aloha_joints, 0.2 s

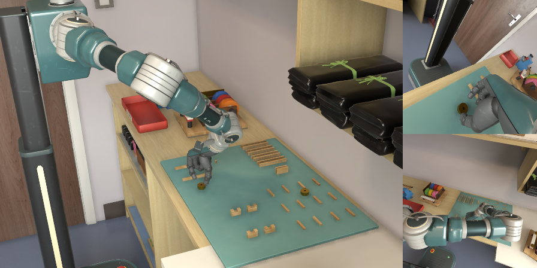R joints 78 67 -119 94 126 -56 -114, 359 -276 45, 0 1 -100, -45 90 1, 20, tips 15 22 124, 15 71 126, 6 43 74, -10 41 66, -21 39 60. Torso joints 770. Base. Camera -57 -1569 833, 28 86 -43, 94 -33 -4
[1.354, 1.178, -2.082, 1.648, 2.208, -0.982, -1.981, 0.21, 0.015, 0.022, 0.124, 0.015, 0.071, 0.126, 0.006, 0.043, 0.074, -0.010, 0.041, 0.066, -0.021, 0.039, 0.060, 0.770, 0.000, 0.000, 0.000]

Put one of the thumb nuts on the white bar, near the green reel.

[1.331, 1.159, -2.078, 1.619, 2.212, -0.972, -1.996, 0.21, 0.015, 0.022, 0.124, 0.015, 0.072, 0.126, 0.006, 0.043, 0.073, -0.010, 0.040, 0.065, -0.021, 0.039, 0.060, 0.770, 0.000, 0.000, 0.000]
